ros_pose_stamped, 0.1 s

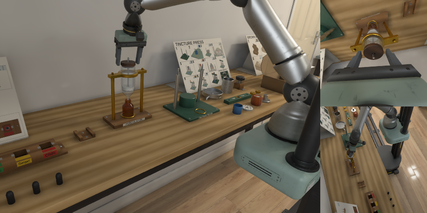R 566 344 1106, 27 -5 -96, 17 98 0, 72. Camera -243 859 1353, 69 -59 -42, -63 -77 6
pose: {position: {x: 0.5661, y: 0.3445, z: 1.1061}, orientation: {x: 0.087, y: 0.987, z: -0.011, w: 0.138}}
gripper: {position: 0.0724}

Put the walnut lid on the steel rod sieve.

pose: {position: {x: 0.5639, y: 0.3437, z: 1.1131}, orientation: {x: 0.087, y: 0.986, z: -0.011, w: 0.138}}
gripper: {position: 0.0904}
